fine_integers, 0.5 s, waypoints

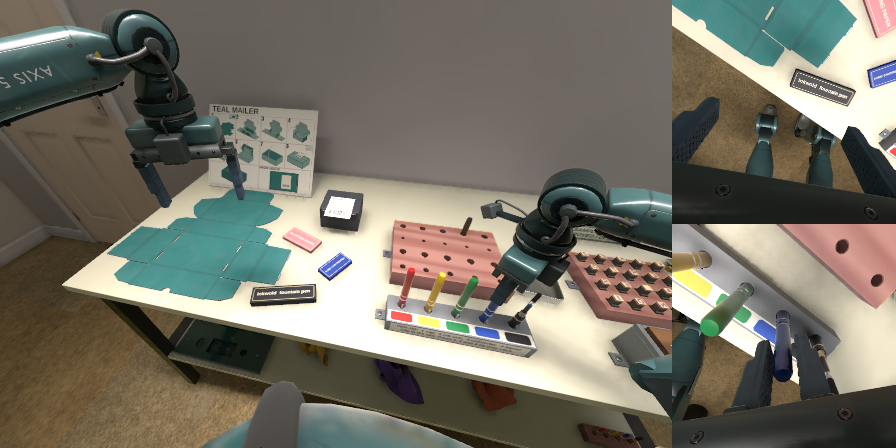R 321 -364 126, 0 0 -100, 47 -89 0, 20. L 506 139 281, 0 0 -100, 0 -100 0, 110. Base. Camera 113 -16 513, 76 -14 -64, -19 -98 0
32060,-36449,12604,30456,7522,0,2035,50602,13908,28083,31415,7,13,11000,0,0,0

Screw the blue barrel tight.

32091,-36472,12640,30467,7470,0,0,50604,13898,28092,31414,-1,22,11000,7,-16,6
